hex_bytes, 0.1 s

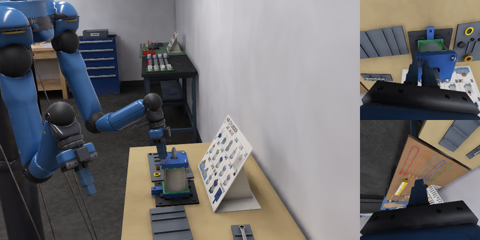R -260 510 929, 36 86 -37, 72 0 70, 0. L -91 638 1440, 14 99 -3, 17 0 99, 14. Base. Camera 843, -1 32 95, 100 3 0

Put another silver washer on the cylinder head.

800800800800800800FF580680081B800800800E13800800800
